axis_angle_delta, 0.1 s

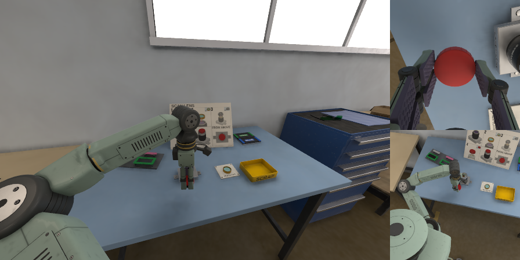R 620 -30 95, 0 0 -100, 100 -10 0, 49. Base. Camera 247 -12 476, 90 -11 -42, -13 -99 0

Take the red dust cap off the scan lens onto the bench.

position: -0.3 0.1 -1.8; rotation: -0.03 0.00 -1.00 9.6; gripper: 4.1
